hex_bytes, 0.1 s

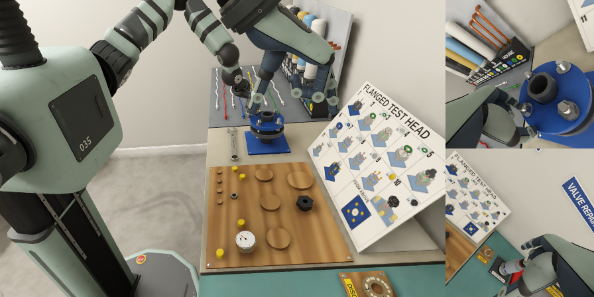R 79 145 279, -1 100 0, 99 1 -12, 61, tips 13 -11 103, 13 89 104, 5 37 62, -9 34 56. L 90 457 844, 0 100 0, -70 0 -72, 20, tips 12 -18 104, 11 -65 105, 6 -37 62, -8 -33 55. Base. Camera 573, -4 59 81, 100 6 0

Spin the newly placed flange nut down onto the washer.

7FF8058028008008003F88008008008008008008008008008008008008457A0805800800800C8780080080080C806804800800800800800800800800800
